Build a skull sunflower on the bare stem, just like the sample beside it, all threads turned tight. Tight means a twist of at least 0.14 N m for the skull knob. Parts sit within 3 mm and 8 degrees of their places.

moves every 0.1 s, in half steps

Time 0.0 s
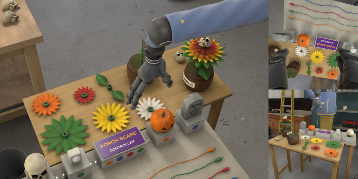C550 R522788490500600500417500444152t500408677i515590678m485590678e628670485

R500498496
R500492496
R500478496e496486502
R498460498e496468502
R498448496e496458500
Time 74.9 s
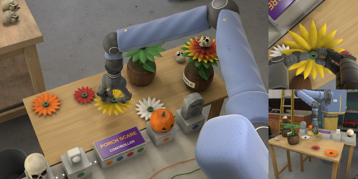C550 R485846530499600501403499525017t500478658i515518660m485517660e584718524

R518390528500502498500e532464498
R518390530498502498500e526464496
R520390534500502498500
R522396538500502498500
R527400548500504498500
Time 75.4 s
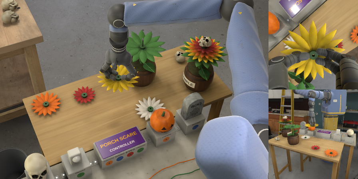C550 R491818540499600500404499527017t500478658i515518660m485517660e594708523

R533410558
R539426570e520478496
R545442580500502498500e518468494
R551460589e512470494
R551476593e510486496
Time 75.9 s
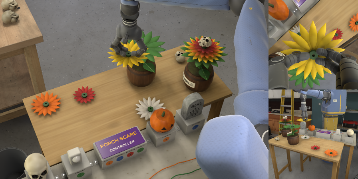C550 R502803561499600499404500528017t500478658i515518660m485517660e601701521

R553486595502502500500e504500500
R553494595e496504502
R549500591502502498500
R543502578
R535502560504502500500
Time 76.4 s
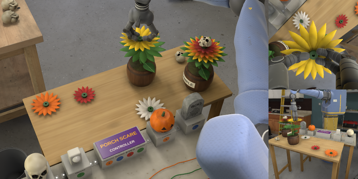C550 R515803585500600499405500530017t500478658i515518660m485517660e601701521

R528502546
R518500528
hold
R500498498
hold
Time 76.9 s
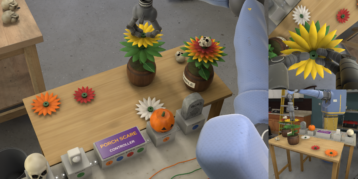C550 R518804591499600500405499530017t500478658i515518660m485517660e601702522

hold
R502496496
Rt500504499i500496498m500496497
hold
hold
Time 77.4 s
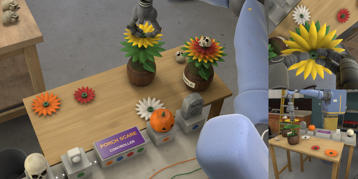C550 R518804591499600500405499530017t500478658i515518660m485517660e602702522

R500504496504500502500
R500510496506500502500
R502512496504500502500
R502512496
R500512496
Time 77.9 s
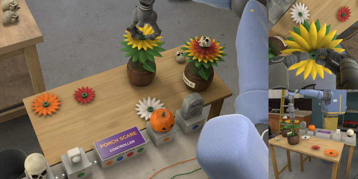C550 R518807591498600503405497530017t500478658i515518660m485517660e604704522

R500514496e488504502
R500522496e488506502
R502530496e490510502
R502534496
R502532498
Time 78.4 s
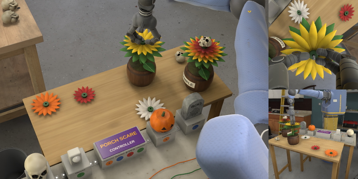C550 R518815591498600503405497530017t500478658i515518660m485517660e603705522

R500526498
R502516496
R502504496
R502498496
hold
hold
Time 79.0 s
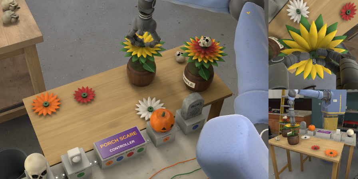C550 R518819591498600503405497530017t500478658i515518660m485517660e603707522

Rt500502499i500498499m500498499
Rt500500501i500499500m500499500
Rt500498500i500502500m500502500
Rt500497500i500503500m500503500
Rt500496500i500504500m500504500
Ri500504500
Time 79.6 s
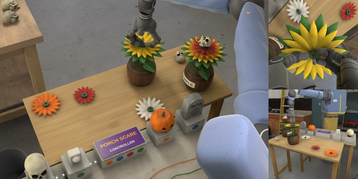C550 R518819591498600503405497530021t500476658i515520659m485519660e603707522

Rt500497500m500503500
Rt500497500
Rm500502500
Rt500498501i500501500
R500492496
R500486496m500501501
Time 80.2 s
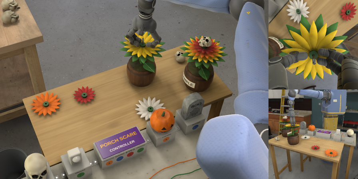C550 R518818591498600503405497530028t500472658i515523659m485522659e603707522

R496476494t500501501m500502501
R488468490t500502500
R470464484i500500501m500501500
R452462477t500502500
R430466469
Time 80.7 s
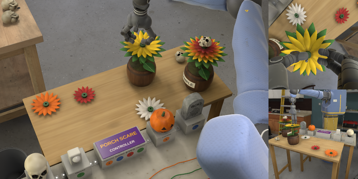C550 R510810588498600503405497530027t500474658i515523660m485523660e600704522

R412476461e424482501
R400490455500502500500e412486501
R398502455500502500500e410494499
R400518455498502500500
R404528457
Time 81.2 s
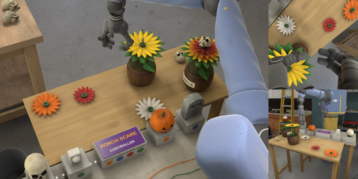C550 R484812577499600502405498532026t500475659i515523660m485523660e579701522

R404534457
R406538457500502500500
R406542457e404526487
R408548459e404526483
R410550459500500502500
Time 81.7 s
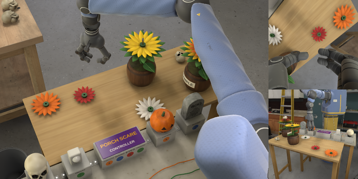C550 R458824567500600502405499533026t500475659i515523660m485523660e555706519

R412552461500502502500
R414552461
R416554461500502500500
R414554461
R412556461
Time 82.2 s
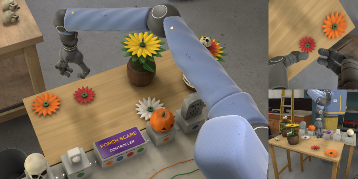C550 R435840557500600501406500534026t500475659i515523660m485523660e531717512

R412556461500500502500e395554451
R416556461500502502500e397554443
R416556461
R416558461
R422554465
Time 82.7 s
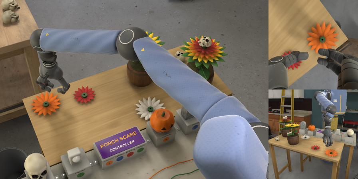C550 R411856548500600500406500535026t500475659i515523660m485523660e504731497

R434550467500502500500
R452540473
R466532478
R482520486
hold
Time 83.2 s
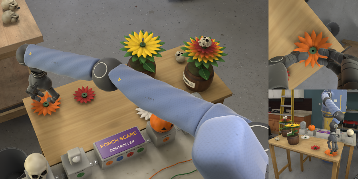C550 R400866544500600499407500536026t500475659i515523660m485523660e484747476

R504496494
hold
hold
R512512490e494520484
R516526490e496530482
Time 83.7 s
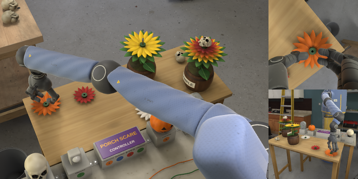C550 R400868544500600499407500536026t500475659i515523660m485523660e483749474

R514532490e494540478
R510530490e490546474
R506522490e490540474
R506514494e494530480
Re498520488
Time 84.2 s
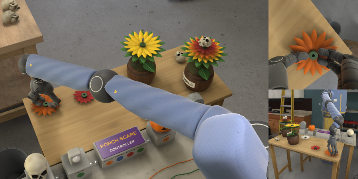C550 R401876544500600500407500536025t500475659i515523660m485523660e481756470

R508498492i500501500
hold
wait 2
Rt500505500i500496500m500496500
hold
Rt500499500
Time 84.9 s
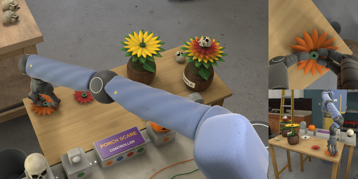C550 R401876544500600500407500536019t500479658i515520660m485520659e481756470

Ri500496501m500496501
Rt500500499i500500501m500500501
Rt500504499i500500499m500500499
Rt500506498i500500499m500500499
Ri500499499m500499499
Ri500497499m500497499
Rt500504499
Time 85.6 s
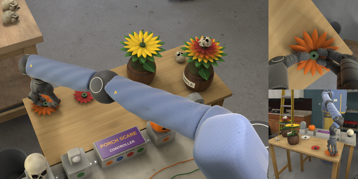C550 R401876544500600500407500536018t500479658i515519659m485519659e481756470

R508492492
R508484492e508488514
R514476494e516474528
R524468500e526466540
R536462504e537462552
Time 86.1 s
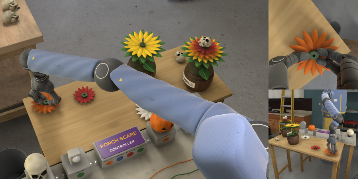C550 R403871545500600500407500536018t500479658i515519660m485520660e486749477

R548454511500500500500
R558442515
R568430519
R572424521498498500500
R576420525
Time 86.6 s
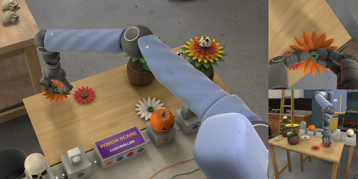C550 R418855550499600501406499535018t500479658i515519660m485520660e509731500

R576422525498498498500e562448543
R574422527e556446535
R574422527e560452533
R576422527
R576424527500498498500e558456523
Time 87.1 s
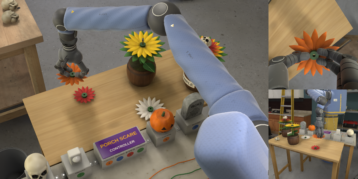C550 R438835558499600501406499534018t500479658i515519660m485520660e531714512

R576424527e558454519
R574424527e558460517
R578424529498498498500e558466515
R580430531e560472513
R584434531e560472511
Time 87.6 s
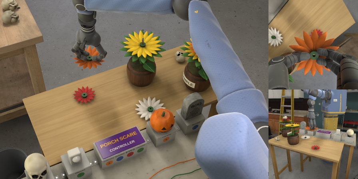C550 R459816566499600500405499533018t500479658i515519660m485520660e552702518

R586440533
R590448533
R594454535500498498500
R596462535
R598470535e564492505
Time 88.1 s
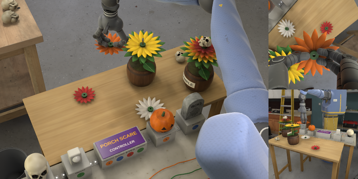C550 R483805576499600500405499531018t500479658i515519660m485520660e574697521

R598476537
R598482537500498500500
R600492537
R594498535
R582500529500500498500
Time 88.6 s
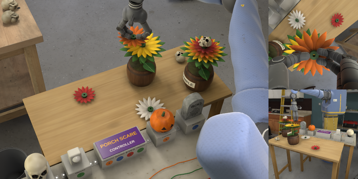C550 R509803587499600500405499531018t500479658i515519660m485520660e594698522

R564502523e522506500
R548502517
R530500508
R516500500
hold
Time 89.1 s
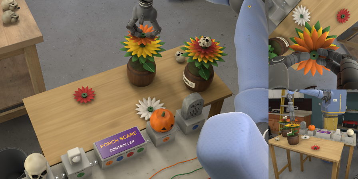C550 R518804590499600500405499531018t500479658i515519660m485520660e601699521

hold
hold
hold
R502502498504500498500t500503499i500496498m500495498
R502510498
R502512498504500500500
